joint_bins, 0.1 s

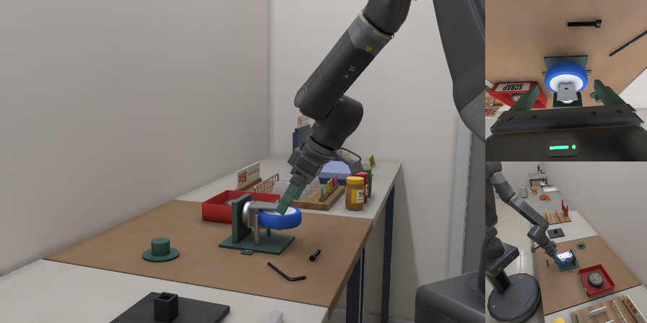R joints -17 34 101 32 21 -55, 534 132 108, 37 31 -88, -69 72 -3, 110. Torso joints 505. Base. Camera -367 689 375, 88 -43 -17, -44 -90 -1

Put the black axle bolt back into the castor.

121 123 133 92 132 151 255 128 128 128 128
